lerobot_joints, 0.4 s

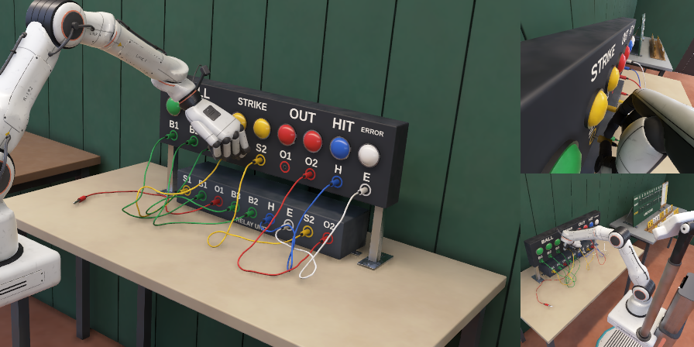R joints -4 31 86 -63 60 115, 792 -73 193, 45 7 -89, 1 -100 -7, 0, tips 25 50 155, 26 77 157, 9 64 89, -15 61 80, -32 59 72. Torso joints 523. Base. Camera -699 -1235 755, 78 55 -30, 60 -80 7
{"j1.pos": -4.1, "j2.pos": 30.8, "j3.pos": 86.1, "j4.pos": -63.4, "j5.pos": 59.6, "j6.pos": 114.6, "grip.pos": 0, "thumb_x.pos": 25.5, "thumb_y.pos": 50.0, "thumb_z.pos": 154.6, "index_x.pos": 26.0, "index_y.pos": 77.3, "index_z.pos": 157.3, "middle_x.pos": 9.1, "middle_y.pos": 63.6, "middle_z.pos": 89.3, "ring_x.pos": -14.6, "ring_y.pos": 60.9, "ring_z.pos": 79.7, "little_x.pos": -31.7, "little_y.pos": 59.3, "little_z.pos": 72.1, "t1.pos": 522.6, "forward.pos": 0.0, "left.pos": 0.0, "turn_left.pos": 0.0}

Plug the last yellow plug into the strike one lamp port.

{"j1.pos": -4.0, "j2.pos": 33.4, "j3.pos": 82.2, "j4.pos": -63.0, "j5.pos": 60.5, "j6.pos": 113.1, "grip.pos": 0, "thumb_x.pos": 30.3, "thumb_y.pos": 77.3, "thumb_z.pos": 139.5, "index_x.pos": 32.0, "index_y.pos": 52.3, "index_z.pos": 140.3, "middle_x.pos": 9.1, "middle_y.pos": 64.2, "middle_z.pos": 89.1, "ring_x.pos": -14.6, "ring_y.pos": 60.9, "ring_z.pos": 78.7, "little_x.pos": -30.9, "little_y.pos": 60.0, "little_z.pos": 72.4, "t1.pos": 522.6, "forward.pos": -0.1, "left.pos": 0.0, "turn_left.pos": 0.0}
